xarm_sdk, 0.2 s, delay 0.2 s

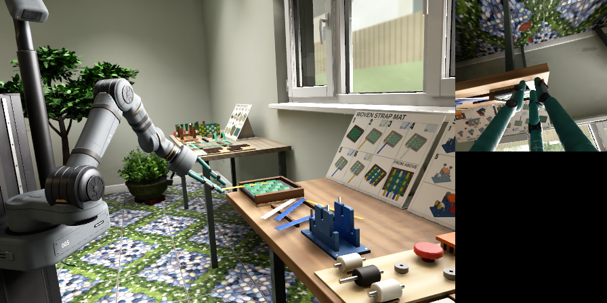R 400 473 43, 63 40 -67, -74 55 -37, 23. Base. Camera 809 -665 384, -30 94 -17, 95 29 -8
arm.set_servo_cartesian([399.5, 472.7, 43.5, -150.7, 40.1, -106.7])
arm.set_gripper_position(153)
base.move(0.0, 0.0, 0.0)

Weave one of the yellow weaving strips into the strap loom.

arm.set_servo_cartesian([441.3, 500.2, 44.7, -150.6, 40.5, -106.4])
arm.set_gripper_position(133)
base.move(0.1, 0.0, 0.0)
